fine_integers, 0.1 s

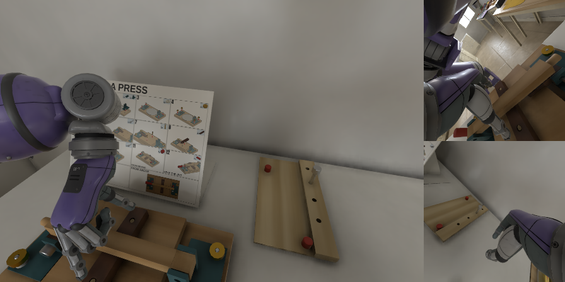R 440 -299 183, 0 0 -100, 97 26 0, 17, tips 15 24 125, 15 69 126, 6 43 74, -10 40 66. L 298 234 123, 0 -26 -96, 100 -3 1, 71, tips 15 12 123, 15 -106 124, 6 -43 79, -10 -40 66. Base. Camera 179 22 443, 78 20 -59, 25 -97 0
43977,-29877,18298,-19155,-24891,5,1744,1475,2395,12467,1504,6932,12576,614,4346,7376,-1016,4027,6612,29752,23374,12339,21080,20460,-2756,7148,1506,1216,12301,1536,-10581,12366,602,-4284,7858,-1004,-4034,6609,0,0,0

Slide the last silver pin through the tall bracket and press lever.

43980,-29856,18269,-19155,-24891,6,1732,1481,2376,12462,1453,6977,12568,653,4362,7349,-1018,4026,6622,29776,23278,12390,21080,20460,-2755,7132,1509,1091,12345,1561,-10512,12389,595,-4395,7400,-999,-4020,6532,3,-2,0
